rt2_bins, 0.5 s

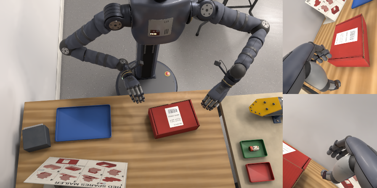R 405 -131 149, 78 25 -57, 56 15 82, 41, tips 15 19 125, 21 75 125, 4 75 125, -13 76 122, -28 78 109. L 468 222 172, 9 -11 -99, -58 81 -14, 62, tips 15 -8 125, 21 -86 125, 4 -86 125, -12 -86 122, -27 -88 109. Base. Camera 923 -246 1383, -40 9 -91, 14 99 4

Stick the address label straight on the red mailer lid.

0 128 128 128 128 128 128 146 128 128 128 128 128 128 128 128 128 128 128 128 128 128 128 131 163 132 109 116 145 90 128 128 128 128 128 128 128 128 128 128 128 128 128 128 128 128 128 128
